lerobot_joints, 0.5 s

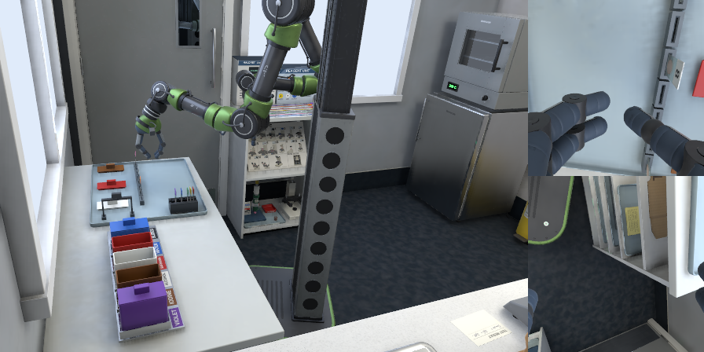R joints -12 -40 135 0 -112 -9, 225 -175 128, 35 18 -92, 87 31 39, 126, tips 0 -75 146, 12 74 147, -12 74 147. L joints -26 10 92 -25 -76 -134, 528 44 118, -8 -3 -100, 94 33 -8, 12, tips 0 15 146, 12 -14 147, -12 -14 147. Torso joints 758. Base. Camera 136 1503 746, -2 -90 -43, -100 -1 7
{"right_j1.pos": -12.2, "right_j2.pos": -40.5, "right_j3.pos": 135.3, "right_j4.pos": 0.2, "right_j5.pos": -112.0, "right_j6.pos": -8.7, "right_grip.pos": 100, "right_thumb_x.pos": 0.0, "right_thumb_y.pos": -74.9, "right_thumb_z.pos": 145.6, "right_index_x.pos": 11.5, "right_index_y.pos": 73.7, "right_index_z.pos": 146.7, "right_middle_x.pos": -11.5, "right_middle_y.pos": 73.7, "right_middle_z.pos": 146.7, "left_j1.pos": -25.9, "left_j2.pos": 9.5, "left_j3.pos": 92.0, "left_j4.pos": -24.8, "left_j5.pos": -76.3, "left_j6.pos": -134.1, "left_grip.pos": 9, "left_thumb_x.pos": 0.0, "left_thumb_y.pos": 15.2, "left_thumb_z.pos": 145.7, "left_index_x.pos": 11.5, "left_index_y.pos": -13.6, "left_index_z.pos": 146.9, "left_middle_x.pos": -11.5, "left_middle_y.pos": -14.0, "left_middle_z.pos": 146.6, "t1.pos": 757.6, "forward.pos": 0.0, "left.pos": 0.0, "turn_left.pos": 0.0}

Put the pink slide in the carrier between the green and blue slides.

{"right_j1.pos": -12.3, "right_j2.pos": -40.5, "right_j3.pos": 135.4, "right_j4.pos": 0.3, "right_j5.pos": -111.9, "right_j6.pos": -8.7, "right_grip.pos": 100, "right_thumb_x.pos": 0.0, "right_thumb_y.pos": -74.8, "right_thumb_z.pos": 145.6, "right_index_x.pos": 11.5, "right_index_y.pos": 73.6, "right_index_z.pos": 146.8, "right_middle_x.pos": -11.5, "right_middle_y.pos": 73.6, "right_middle_z.pos": 146.8, "left_j1.pos": -31.4, "left_j2.pos": 33.7, "left_j3.pos": 54.0, "left_j4.pos": -29.6, "left_j5.pos": -66.3, "left_j6.pos": -121.7, "left_grip.pos": 9, "left_thumb_x.pos": 0.0, "left_thumb_y.pos": 15.1, "left_thumb_z.pos": 145.8, "left_index_x.pos": 11.5, "left_index_y.pos": -13.5, "left_index_z.pos": 146.9, "left_middle_x.pos": -11.5, "left_middle_y.pos": -13.8, "left_middle_z.pos": 146.5, "t1.pos": 757.6, "forward.pos": 0.2, "left.pos": -0.2, "turn_left.pos": 0.0}
